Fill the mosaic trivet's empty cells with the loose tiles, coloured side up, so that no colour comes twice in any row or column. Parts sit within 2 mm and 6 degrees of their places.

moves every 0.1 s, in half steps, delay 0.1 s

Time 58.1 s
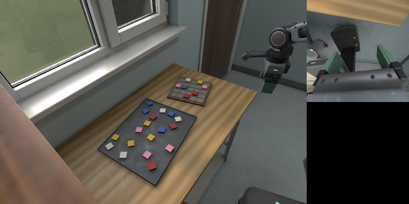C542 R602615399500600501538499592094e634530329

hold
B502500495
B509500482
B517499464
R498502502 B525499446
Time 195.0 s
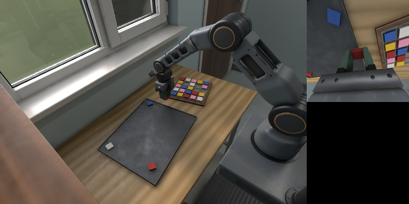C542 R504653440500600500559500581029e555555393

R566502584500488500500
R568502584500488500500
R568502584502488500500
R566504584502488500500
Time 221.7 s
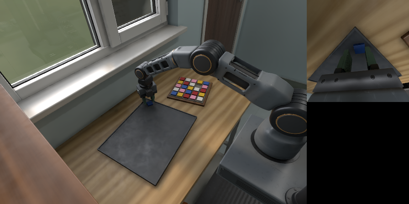C542 R477663439500600499592500539037e539577394

R502516504
R500510502
R500508500
hold
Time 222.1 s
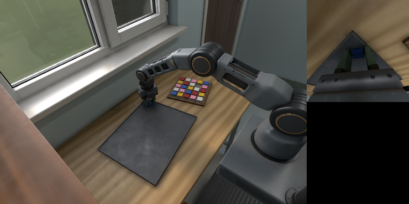C542 R477666439500600499592501539037e538579394

hold
R500500500500500500488
hold
hold
hold
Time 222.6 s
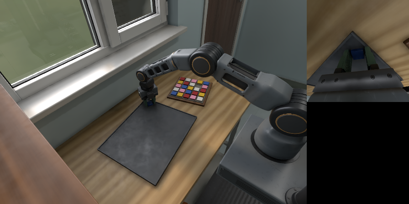C542 R477666439500600499592501539030e538579394

hold
hold
R500500500500500500495
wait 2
R500488500
R504474502
R514454505502492500500
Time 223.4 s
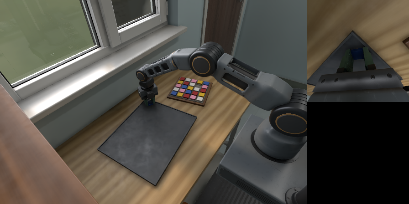C542 R478663439500600499592500539029e539577394

R529444512500486500500
R556448524500478500500
R582464535500474500500
R601480539500472500500
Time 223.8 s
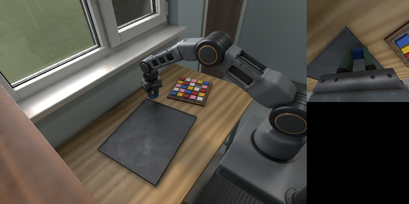C542 R488654444499600500586500551029e546566394

R607492541500472498500
R609498543500472498500
R607500543500472500500
R605500543500472500500
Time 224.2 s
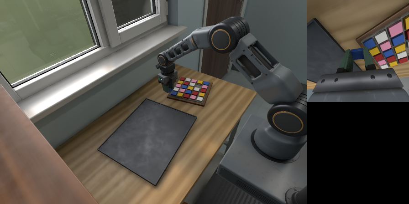C542 R511653453500600500574500568029e557558398

R607500543500472500500
R607502543500472498500
R607504543500472500500
R599506540500472500500
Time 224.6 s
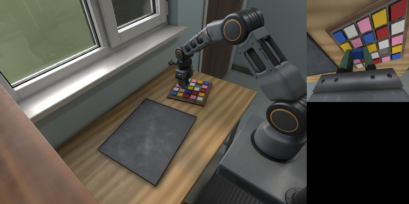C542 R536654463499600499556501583029e568554402

R589508536500476500500
R572514529502480498500
R556518522502484498500
R535520514500490500500
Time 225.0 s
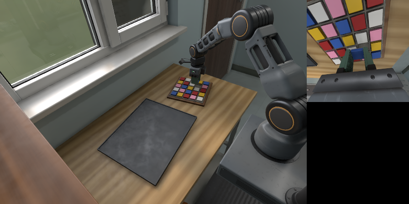C542 R549656468500600500545500589029e574555406

R518518507500494500500
R506510504
hold
hold
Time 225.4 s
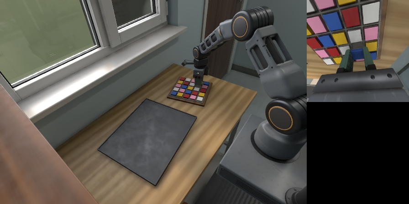C542 R552658469500600500543500590029e575556407

R500510500
R500522502
R502524502502500500500
R502518502
R500510500
